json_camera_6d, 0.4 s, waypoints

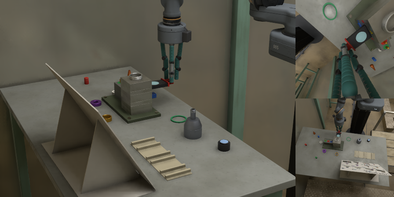R 87 -79 1806, 1 92 39, -88 19 -42, 26. Camera 719, -2 -93 -38
{"arm": {"position": [0.087, -0.079, 1.806], "rotation": [0.467, 0.341, -0.816, -0.884, 0.193, -0.425], "gripper": 0.026}}

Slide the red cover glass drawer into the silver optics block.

{"arm": {"position": [0.059, -0.074, 1.794], "rotation": [0.466, 0.343, -0.816, -0.885, 0.190, -0.426], "gripper": 0.000}}
